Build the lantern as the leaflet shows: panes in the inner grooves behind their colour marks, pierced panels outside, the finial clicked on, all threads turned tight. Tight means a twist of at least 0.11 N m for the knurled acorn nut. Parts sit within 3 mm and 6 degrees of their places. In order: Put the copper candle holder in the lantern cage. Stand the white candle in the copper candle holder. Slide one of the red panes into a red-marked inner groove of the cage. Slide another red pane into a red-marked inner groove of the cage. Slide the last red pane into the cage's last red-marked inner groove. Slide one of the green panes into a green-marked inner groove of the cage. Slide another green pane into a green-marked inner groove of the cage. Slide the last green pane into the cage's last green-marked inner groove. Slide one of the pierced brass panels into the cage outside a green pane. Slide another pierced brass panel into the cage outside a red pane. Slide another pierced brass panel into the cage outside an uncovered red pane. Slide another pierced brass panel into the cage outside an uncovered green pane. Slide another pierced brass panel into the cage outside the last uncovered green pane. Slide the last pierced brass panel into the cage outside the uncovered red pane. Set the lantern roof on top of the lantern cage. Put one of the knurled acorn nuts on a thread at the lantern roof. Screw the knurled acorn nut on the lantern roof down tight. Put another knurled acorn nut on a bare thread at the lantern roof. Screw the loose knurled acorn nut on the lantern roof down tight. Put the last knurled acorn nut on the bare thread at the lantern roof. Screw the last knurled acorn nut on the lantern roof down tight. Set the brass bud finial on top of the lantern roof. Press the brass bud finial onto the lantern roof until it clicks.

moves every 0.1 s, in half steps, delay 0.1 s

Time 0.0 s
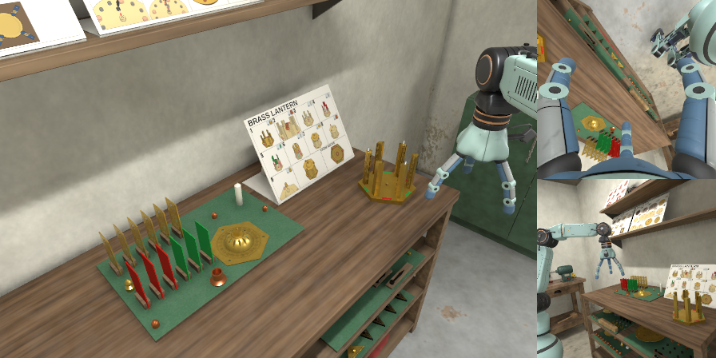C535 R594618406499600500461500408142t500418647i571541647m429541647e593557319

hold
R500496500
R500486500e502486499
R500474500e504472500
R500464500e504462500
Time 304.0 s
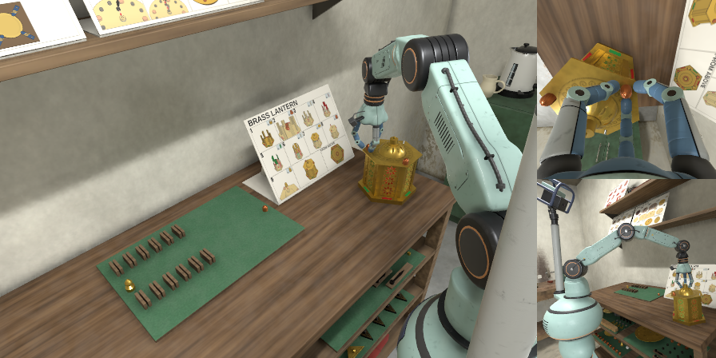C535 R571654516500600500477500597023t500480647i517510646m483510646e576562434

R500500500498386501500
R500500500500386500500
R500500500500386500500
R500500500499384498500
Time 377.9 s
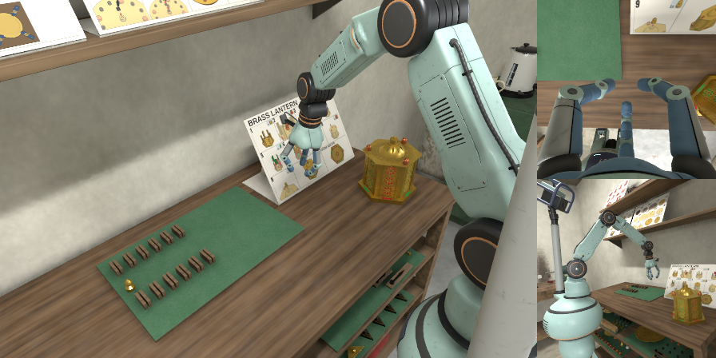C535 R510646472485598510596512526037t500473646i523513647m477513646e554534404

R407516447508470503500
R405516448508470503500
R405520448508470503500
R407520447510470502500
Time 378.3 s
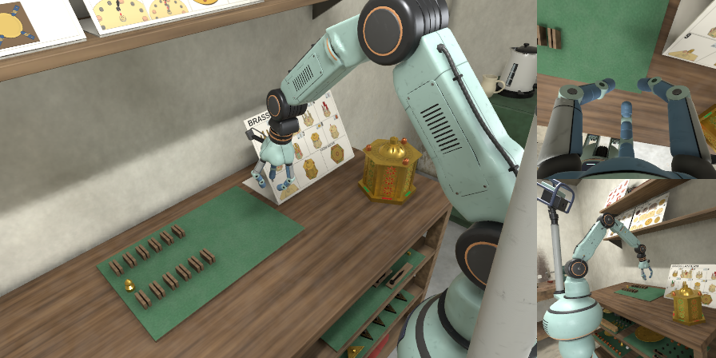C535 R489649461481597513587511547037t500473646i523513647m477513646e546535399

R407520447509470500500
R407522447509472500500
R407524447510472502500
R407522447510470502500
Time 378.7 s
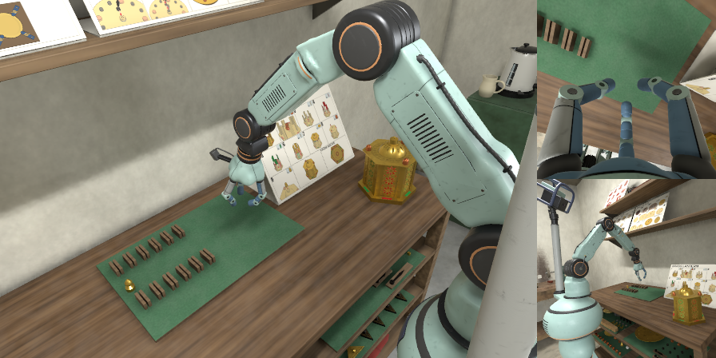C535 R468654449478596515575506566037t500473646i523513647m477513646e536539396

R408522449510470502500
R408522449509472500500
R407522447511470500500
R407522447512470501500
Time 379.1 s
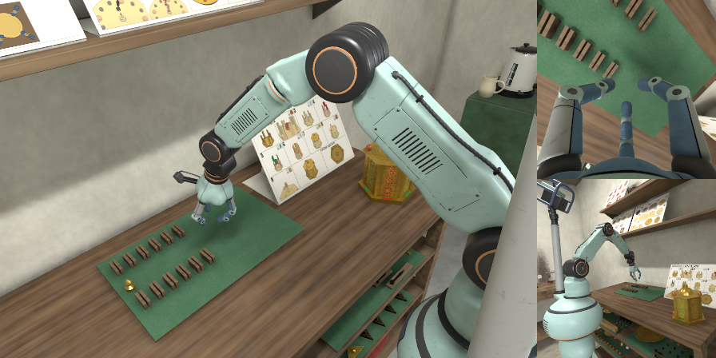C535 R448659437475595517558501581037t500473646i523513647m477513646e525545392

R407524447512472501500
R407524447511472500500
R407522447511472500500
R408522449512472501500
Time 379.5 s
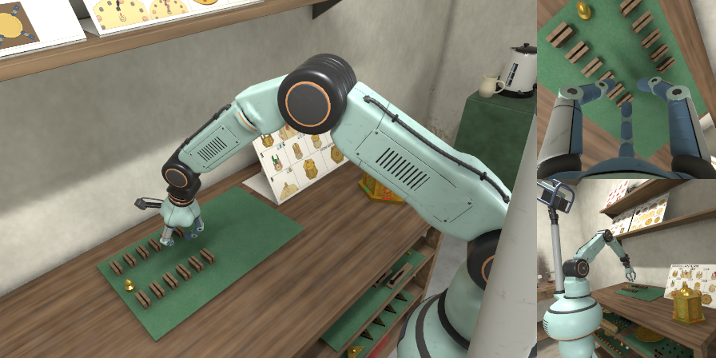C535 R427664426472594519539493592037t500473646i523513647m477513646e513555386

R405522448513470501500
R408522449513472501500
R411526452512474501500
R428534462509478500500
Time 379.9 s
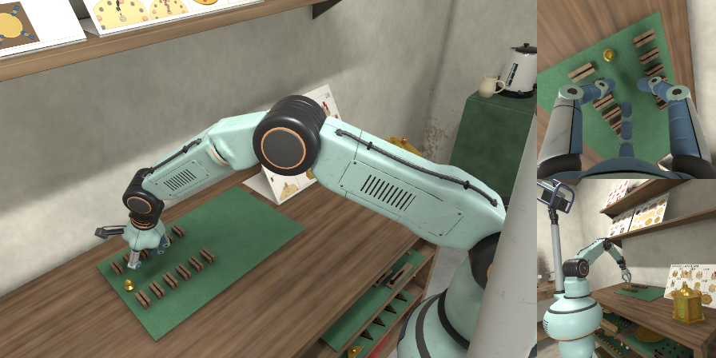C535 R406669414468592521519484597037t500473646i523513647m477513646e502569380

R450542472507484501500
R472540486504492500500
R489532496503496501500
R497518499
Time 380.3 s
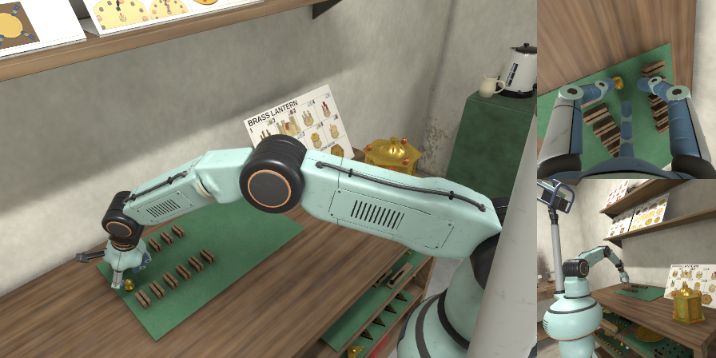C535 R397677409467592522509480597037t500473646i523513647m477513646e496584376

hold
hold
hold
R503510501
R504522500
